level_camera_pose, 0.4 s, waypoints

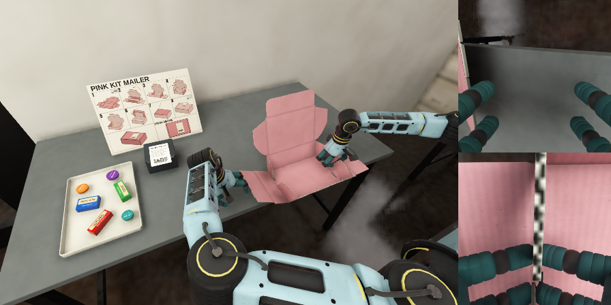R 413 682 618, 0 100 0, -92 0 -39, 0, tips 19 -6 109, 19 8 108, -19 6 108, -19 -8 108. L 14 644 446, 39 91 16, -83 42 -36, 69, tips 18 43 129, 19 -43 129, -19 -42 129, -19 43 129. Base. Camera 701, 0 70 71, 100 0 0
R603671404500600500408500461000t500500500i500500500m500500500r500500500 L503661362539591516417542464069t500500500i500500500m500500500r500500500 B500500500

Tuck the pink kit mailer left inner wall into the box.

R602675403515599492409511460000t500505497i500491494m500493495r500507495 L510659364539591516417542464070
